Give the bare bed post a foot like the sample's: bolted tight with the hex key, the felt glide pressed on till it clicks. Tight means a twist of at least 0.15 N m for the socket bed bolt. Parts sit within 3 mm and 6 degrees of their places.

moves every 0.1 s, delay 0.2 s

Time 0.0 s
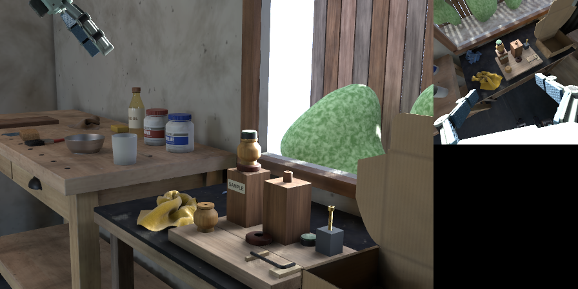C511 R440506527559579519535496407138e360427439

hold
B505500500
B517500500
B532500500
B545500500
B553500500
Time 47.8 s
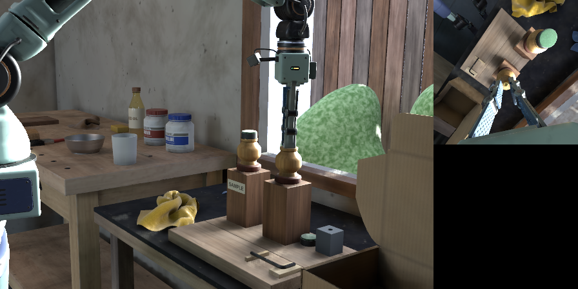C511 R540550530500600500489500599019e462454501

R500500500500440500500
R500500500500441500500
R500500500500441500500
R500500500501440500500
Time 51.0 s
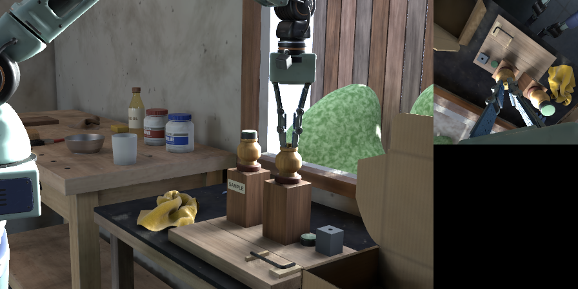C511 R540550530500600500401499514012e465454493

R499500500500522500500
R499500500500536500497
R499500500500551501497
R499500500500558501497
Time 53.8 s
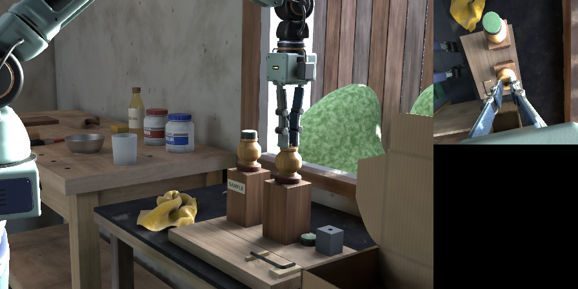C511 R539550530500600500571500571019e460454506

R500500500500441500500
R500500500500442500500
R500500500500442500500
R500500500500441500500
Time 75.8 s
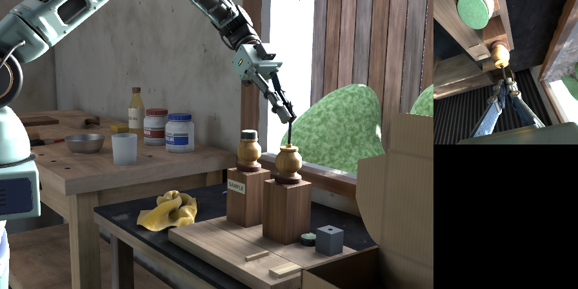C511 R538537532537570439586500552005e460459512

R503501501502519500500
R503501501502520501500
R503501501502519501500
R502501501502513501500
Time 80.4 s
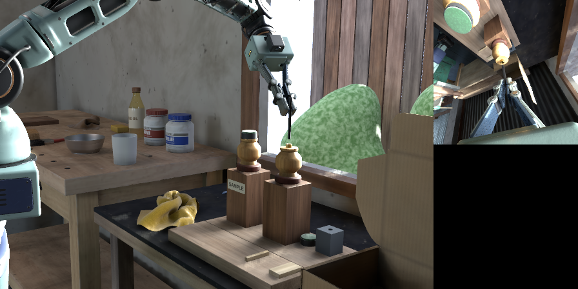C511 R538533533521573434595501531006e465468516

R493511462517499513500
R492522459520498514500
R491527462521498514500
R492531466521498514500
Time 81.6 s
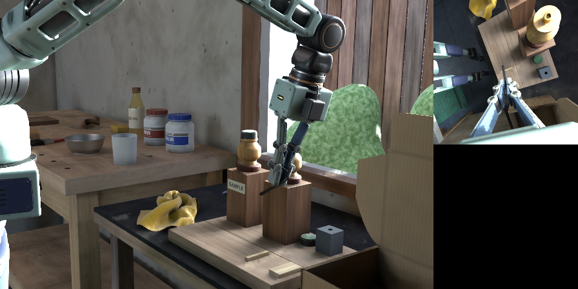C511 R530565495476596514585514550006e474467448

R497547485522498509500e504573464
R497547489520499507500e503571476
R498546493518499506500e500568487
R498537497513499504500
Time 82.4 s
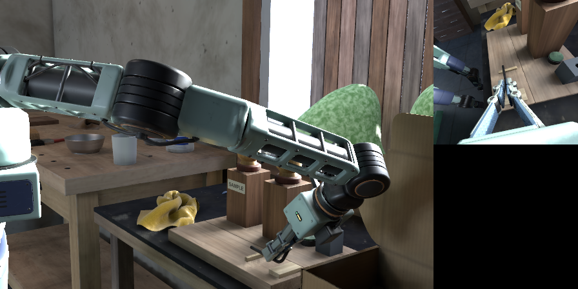C511 R528599486459571557582501558006e477519423

hold
R500501500
R500501500500500501516
R500500500
R500501500500500500500
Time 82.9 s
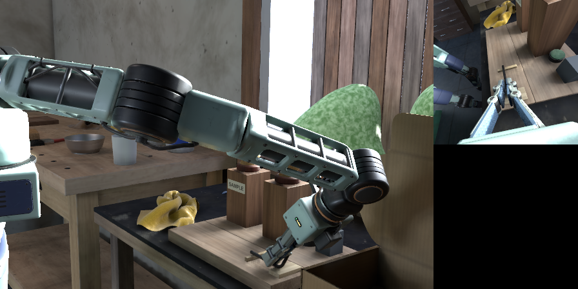C511 R528601486459571557581500558006e477521424

hold
R501500500
R501492499
R502482498498501500500
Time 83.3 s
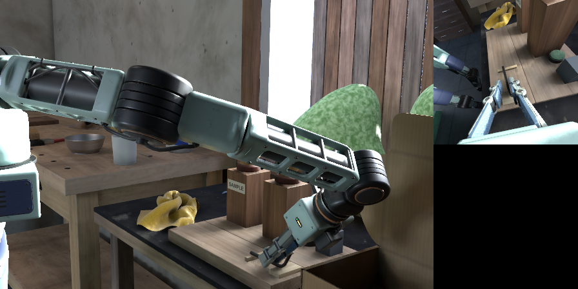C511 R528600486459571558581500558021e477522424

R502471497493508504500
R502464498488516510500e496474493
R504459499483523513500e496472494
R505460500481527515500e496466498
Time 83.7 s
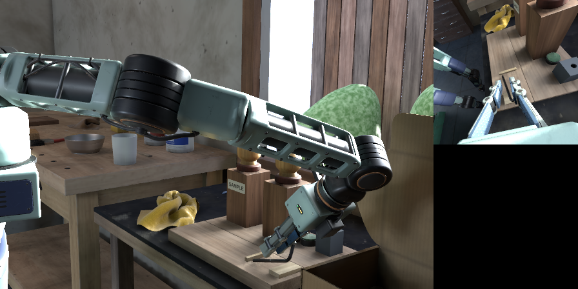C511 R529593485460572556584505554022e477516423

R505460501480529516500e496467501
R506462502481530516504e498470505
R507465504481531515500e498474506
R508466506481532514507e499471510
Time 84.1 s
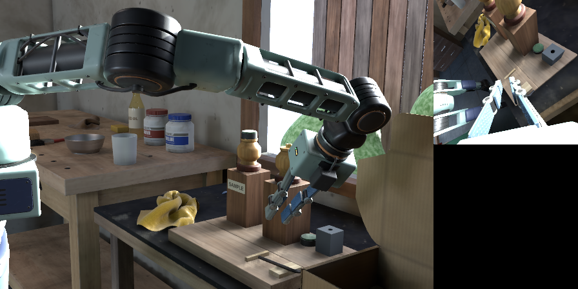C511 R530575485464579551593534513022e475502421

R509467508482533514500e501476512
R510469510483533513504e502478515
R512473512484533512500e503479518
R513474514484534511505e505482520
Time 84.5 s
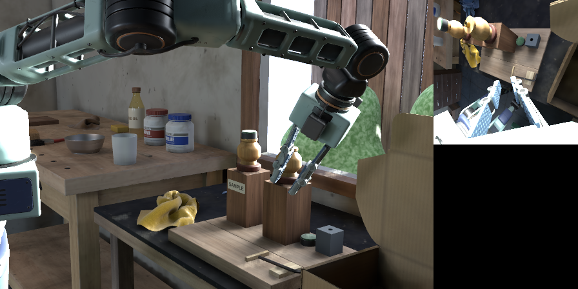C511 R534560487470585544577549458029e474490425

R514478517484534511500e506484524
R516482520485535510506e508484529
R517488523485535509500e509492529
R518493525486536508506e510496530
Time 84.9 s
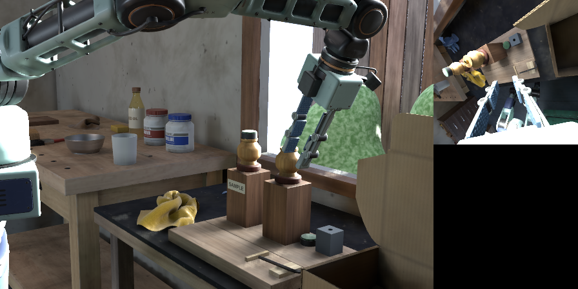C511 R539549493475590537536544417038e476482434

R519502526487537507500
R518509526487537506500
R515517524488536506500
R513524522488537505500
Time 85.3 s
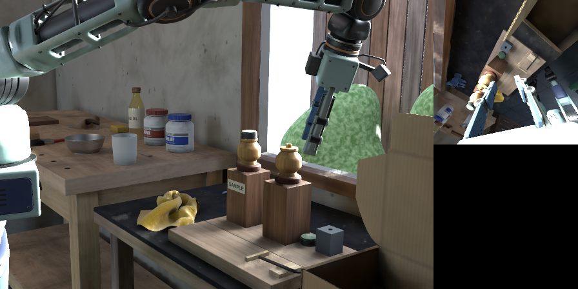C511 R547546504481594529481526405050e481479448

R510532517489538504500
R506538514490536503500
R501544509493525501500
R499549506497513500500
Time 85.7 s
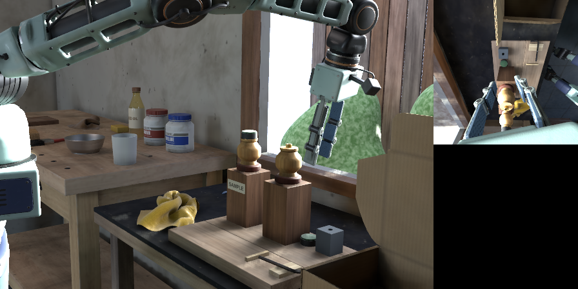C511 R553556513487597521431507428050e484480461

R498550504499505500500
R498549503
R498542504
R498534503
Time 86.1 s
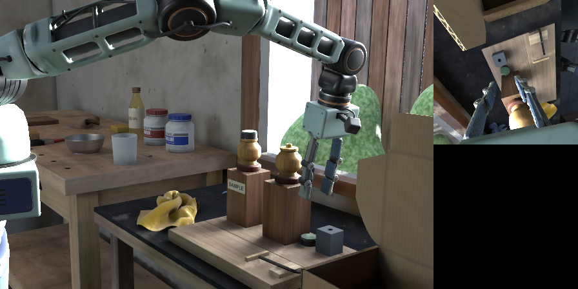C511 R553577516490598517415501447050e486486463

R499524502
R499515501
R499507501
hold
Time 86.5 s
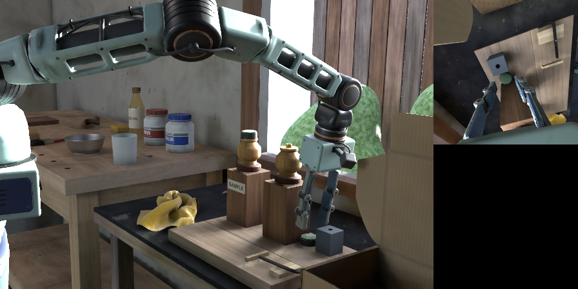C511 R553592518490598517415501447050e489494464

hold
hold
hold
R500505500
R499511501
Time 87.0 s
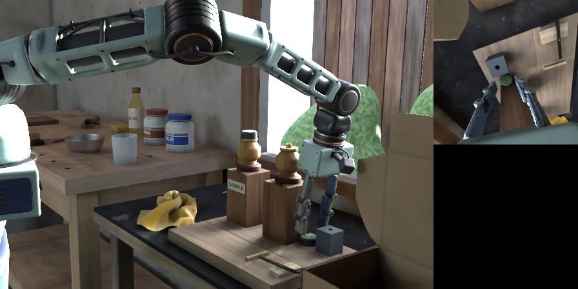C511 R553594518491598517415501447050e489495464

R499515501
R499514501
R499511501
R500508501
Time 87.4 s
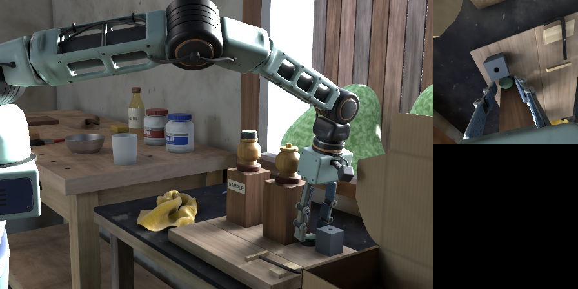C511 R552599518490598517415501447050e489497465

R500504501
hold
hold
R500500500500501500474
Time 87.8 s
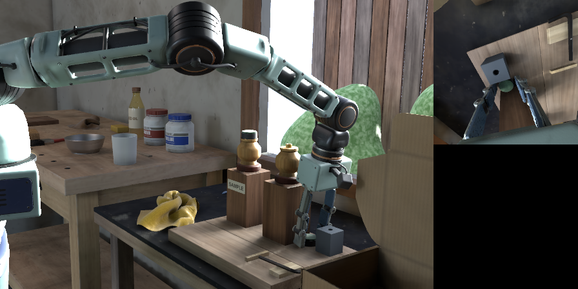C511 R552602519490598517415501447050e490499465

hold
hold
hold
hold
hold
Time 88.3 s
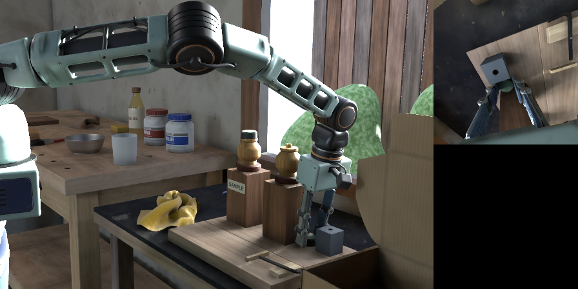C511 R552602519491598517415501448037e490499465

hold
hold
R501491498
R501479497
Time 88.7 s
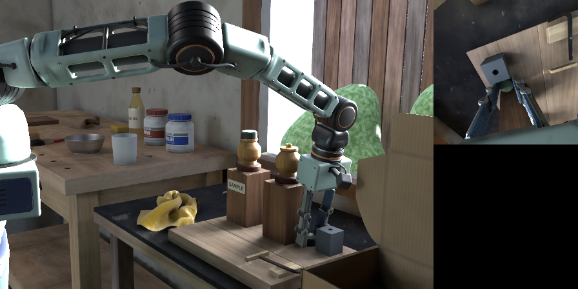C511 R552602519491598517415501448036e490499465

R502465497
R502456497
R502449496
R502447495500499501500
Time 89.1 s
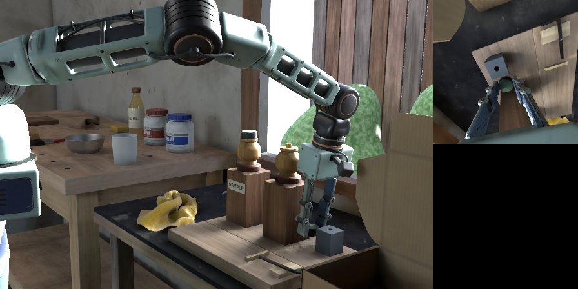C511 R553593518491598517415501448036e489494464

R502447496
R501447498
R496448502
R491449507e491480500
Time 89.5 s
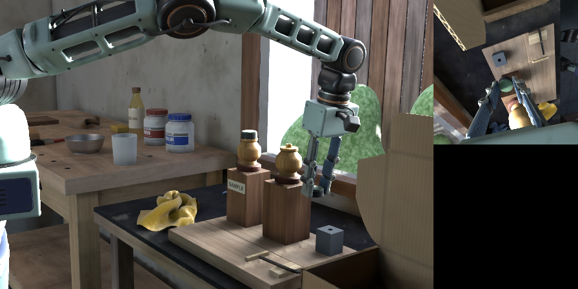C511 R554570516491598517415501447036e485483463

R484455515e491483498
R479463520
R478477522
R480491521
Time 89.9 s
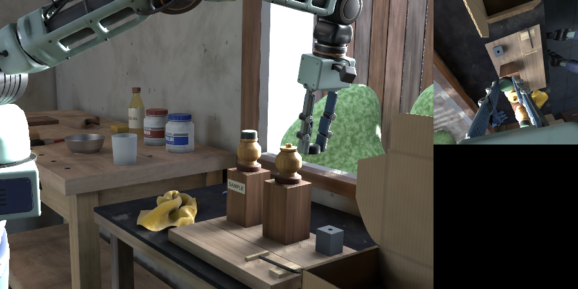C511 R550548519491598517415501447036e481474463

R487503515
R494509507
R498509502
R500506500
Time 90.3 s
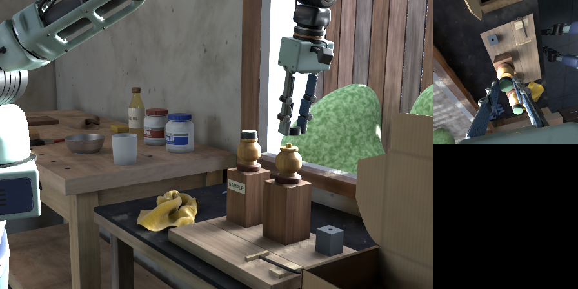C511 R541543528490598517415501447036e478468464

R500503500
R500502500
hold
hold
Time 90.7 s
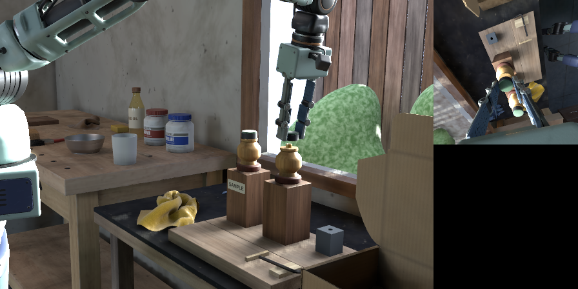C511 R541546528490598517415501447036e479469464

hold
R500501500
R499503500
R499504501
R500504501
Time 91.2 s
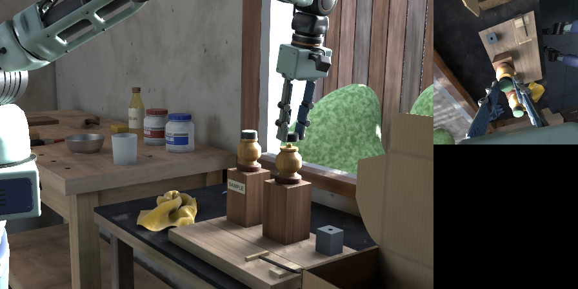C511 R541546528490598517415501447036e479469464

R500505500
R500506500
R500505500
R500505500
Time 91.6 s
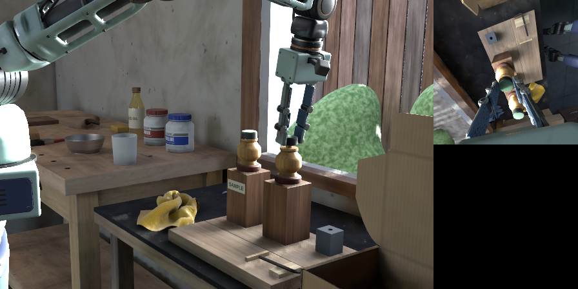C511 R541548529490598517415501447036e479469464

R500505500
R500506499
R500508499
R500509500
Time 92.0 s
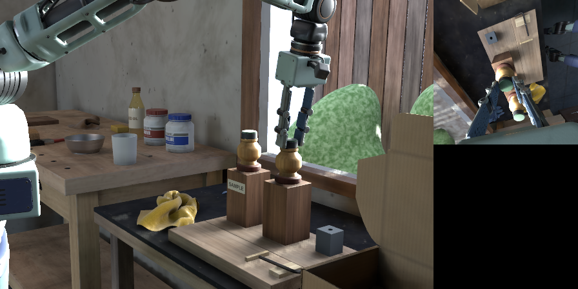C511 R541550529490598517415501447036e479470463

R500511500
R500512500
R500514499
R502501501500500500500
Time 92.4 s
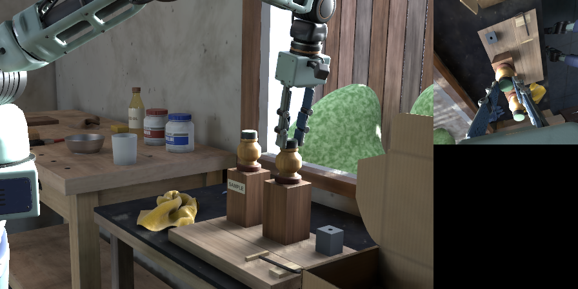C511 R541550529491598518415502447036e479470463

R501501500
R500502500
hold
hold
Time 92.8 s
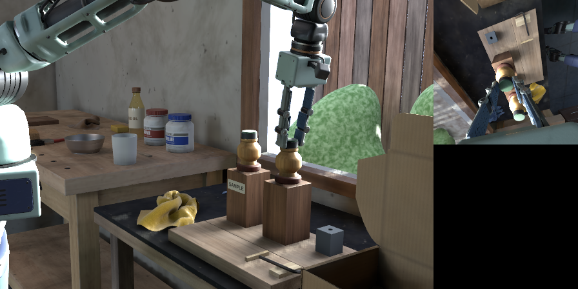C511 R541550529491598518415501447036e479470463

hold
R500502500500500500513
R499501499
R499500499
R500496501
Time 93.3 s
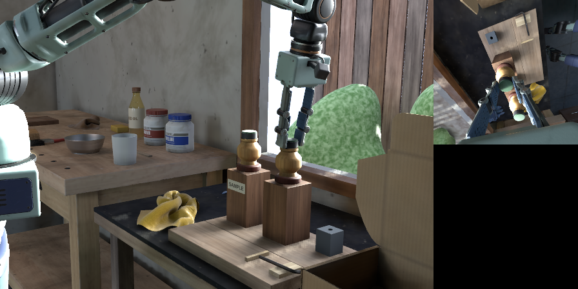C511 R541550529491598518415502447038e479470463

R499495503
R498495503
R498496503
R499496503
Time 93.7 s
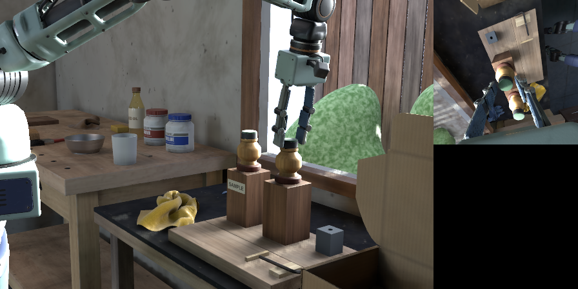C511 R540549529491598518415502447049e479469463

R499495503
R498495503
R498495503
R498496503499500501500
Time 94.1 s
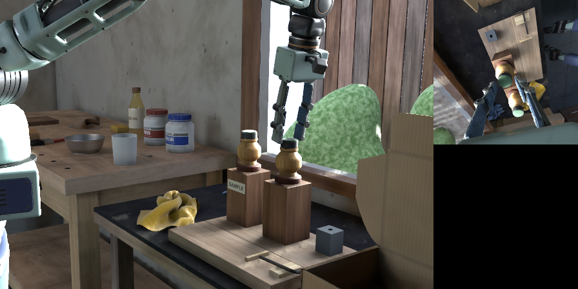C511 R540547530491598518415502447049e478468464

R499497502
R500499501500500500500
hold
hold
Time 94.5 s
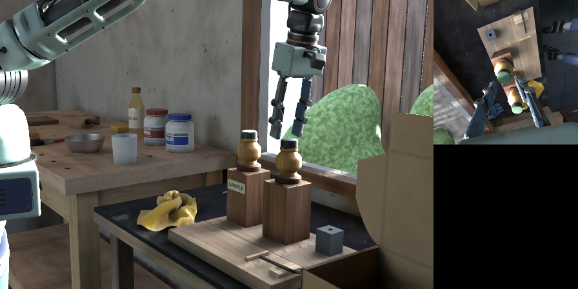C511 R539545532490598517415501447049e478468465

R500500500500500500464
hold
hold
hold
